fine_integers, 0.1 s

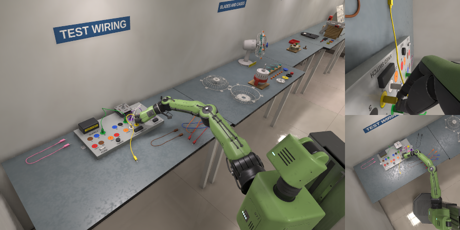R 439 -751 66, 57 -53 -63, 72 70 6, 0, tips 13 37 125, 17 53 126, 7 44 69, -10 41 61. Base. Camera 545 339 957, -23 -76 -61, -97 22 9
43949,-75112,6611,9187,20900,-3556,0,1253,3731,12500,1744,5324,12622,665,4380,6910,-966,4115,6105,0,0,0

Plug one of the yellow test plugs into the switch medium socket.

43630,-75063,5798,9182,20981,-3483,0,1553,4831,12200,1844,4324,12322,665,4380,6821,-967,4137,6059,1,-1,4
